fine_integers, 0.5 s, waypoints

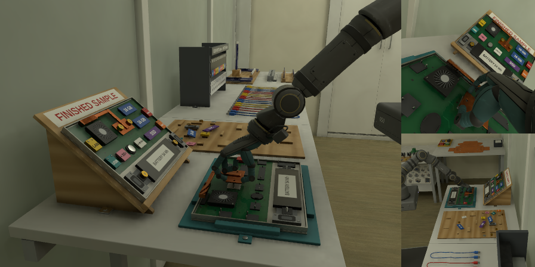R 594 193 793, 3 13 -99, 98 -18 1, 20, tips 14 16 91, 15 60 92, 5 38 53. Base. Camera 622 885 1124, 6 -95 -30, -100 -6 -1
59358,19287,79327,-23469,-19562,-1635,1951,1405,1649,9143,1452,5962,9198,540,3759,5347,0,0,0

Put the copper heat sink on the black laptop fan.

59345,19354,78263,-23408,-19515,-1729,459,1495,3195,8544,1701,4356,8403,539,3742,5321,13,11,1
